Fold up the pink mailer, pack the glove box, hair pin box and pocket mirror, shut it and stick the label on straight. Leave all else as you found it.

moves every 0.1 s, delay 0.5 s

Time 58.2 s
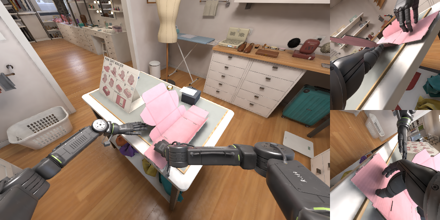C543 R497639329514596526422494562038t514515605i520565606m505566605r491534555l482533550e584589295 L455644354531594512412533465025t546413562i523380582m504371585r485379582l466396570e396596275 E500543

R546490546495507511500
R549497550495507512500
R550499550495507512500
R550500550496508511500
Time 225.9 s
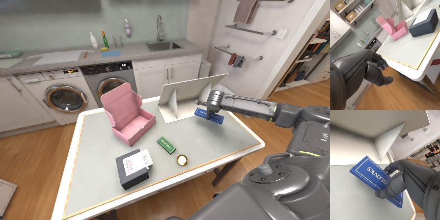C542 R560619378500600500544500590052t513509605i520573605m505573605r492535547l482535543e605561306 L387610258503597526488526404028t512481605i518440605m503440605r490440603l477438591e398552156 E472542

R451497488500475501500
R451497487500474501500
R451497487500474500500
R451498487500475500500
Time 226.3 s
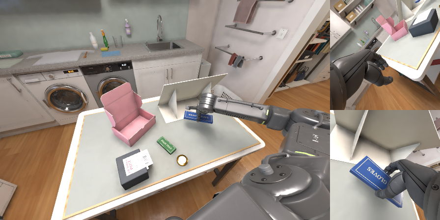C542 R544619374501600500518500598052t513509605i520573605m505573605r492535547l482535543e602566309 L387610258503597526488526404028t512481605i518440605m503440605r490440603l477438591e398552156 E472542

R450498488500475500500
R449497488500475501500
R449497488500475501500
R448497487500475501500
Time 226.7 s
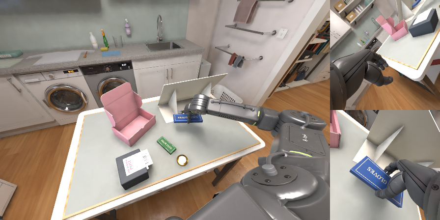C542 R528618371500600500490500600052t513509605i520573605m505573605r492535547l482535543e598570312 L387610258503597526488526404028t512481605i518440605m503440605r490440603l477438591e398552156 E472542

R448497487500475500500
R447497487500475500500
R445497487500475501500
R443497487500475501500e460510517
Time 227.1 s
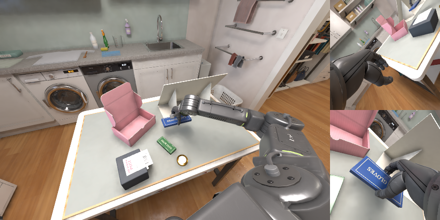C542 R512618367500600500463500593052t513509605i520573605m505573605r492535547l482535543e591576317 L387610258503597526488526404028t512481605i518440605m503440605r490440603l477438591e398552156 E472542

R440498489500476501500
R437500497500479500500
R436503507500483500500
R437506520
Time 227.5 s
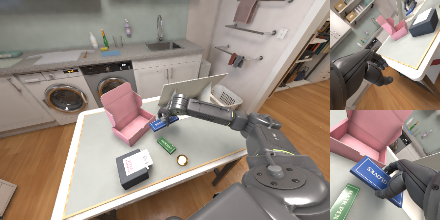C542 R495617363501600500439500579052t513509605i520573605m505573605r492535547l482535543e580581322 L387610258503597526488526404028t512481605i518440605m503440605r490440603l477438591e398552156 E472542

R446507525
R465505520501498501500
hold
hold
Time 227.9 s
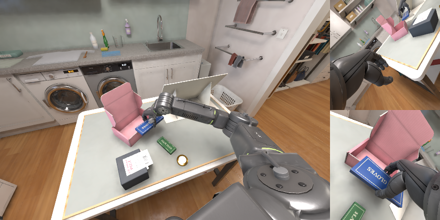C542 R475617362501600500422501562052t513509605i520573605m505573605r492535547l482535543e565585328 L387610258503597526488526404028t512481605i518440605m503440605r490440603l477438591e398552156 E472542

R501499501
hold
R500500501
R492504507
